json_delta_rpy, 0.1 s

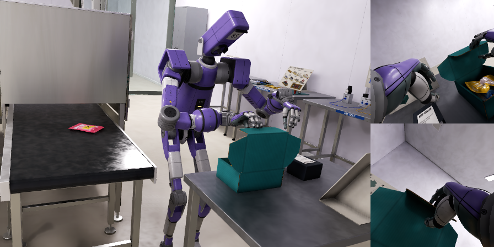R 562 -1 239, 89 -2 -46, 45 -1 89, 41, tips 15 19 124, 22 76 125, 4 75 126, -12 75 121. L 497 244 233, 38 -32 -87, -89 14 -44, 32, tips 15 -23 124, 24 -71 125, 6 -70 125, -10 -40 66. Base. Camera 1660 -908 612, -86 44 -26, 43 90 9

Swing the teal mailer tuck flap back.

{"right": {"position": {"x": -8.5, "y": -5.5, "z": 5.4}, "rotation": {"roll": 1.1, "pitch": 0.9, "yaw": 0.3}, "grip": 0.41, "index": {"index_x": -1.3, "index_y": -0.6, "index_z": 0.0}}, "left": {"grip": 0.34}}
